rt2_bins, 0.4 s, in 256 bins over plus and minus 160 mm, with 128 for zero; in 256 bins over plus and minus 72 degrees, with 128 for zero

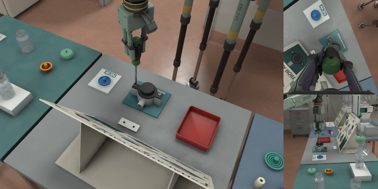R 685 114 215, -2 -1 -100, -98 18 2, 31. Camera 1087 562 734, -44 -46 -77, -74 68 2

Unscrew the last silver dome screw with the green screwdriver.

0 127 128 128 128 128 218 209
